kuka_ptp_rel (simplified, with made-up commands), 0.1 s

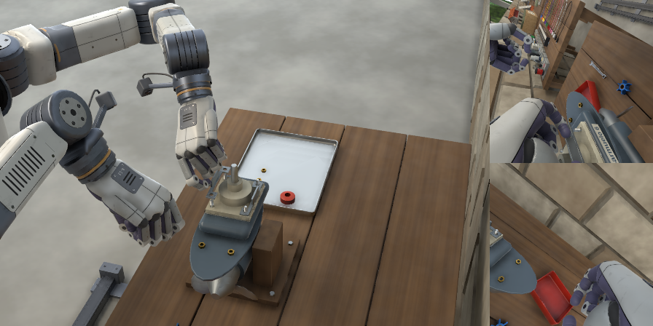R joints 117 39 -92 125 -101 91 -89, 462 -103 288, -1 0 -100, 99 -10 -1, 5, tips 17 33 106, 18 61 108, 6 44 74, -10 40 66, -21 39 60. L joints 85 53 -71 118 93 -59 -40, 507 102 238, 47 -5 -88, 10 100 0, 19, tips 17 -23 107, 18 -69 108, 7 -45 63, -10 -42 56, -22 -41 51. Torso joints 606. Base. Camera 767 -799 1012, -18 76 -62, 98 20 -3

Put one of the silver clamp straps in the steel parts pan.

R: PTP_REL {A1 0.03, A2 -0.14, A3 0.01, A4 -0.04, A5 0.03, A6 0.05, A7 0.08}
R: GRIP(4.8)
L: PTP_REL {A1 -0.12, A2 1.36, A3 0.79, A4 -0.38, A5 1.60, A6 -0.54, A7 -1.86}
L: GRIP(3.9)
